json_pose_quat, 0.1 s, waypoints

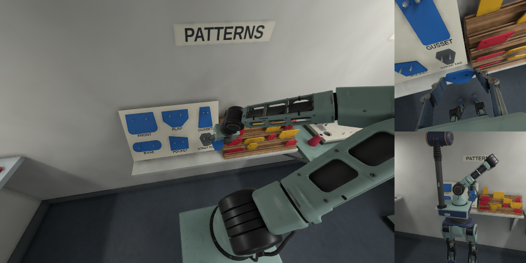R 412 -71 207, 38 -2 -92, -2 -100 1, 84. Base. Head -10 48. Camera -3 122 772, 66 -12 -74, -17 -98 0
{"arm": {"position": [0.412, -0.071, 0.207], "rotation": [0.006, 0.981, -0.010, 0.195], "gripper": 0.084}, "base": [0.000, 0.000, 0.000], "head": [-0.176, 0.837]}

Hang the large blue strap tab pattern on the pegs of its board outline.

{"arm": {"position": [0.418, -0.051, 0.189], "rotation": [0.004, 0.976, -0.007, 0.218], "gripper": 0.072}, "head": [-0.171, 0.838]}
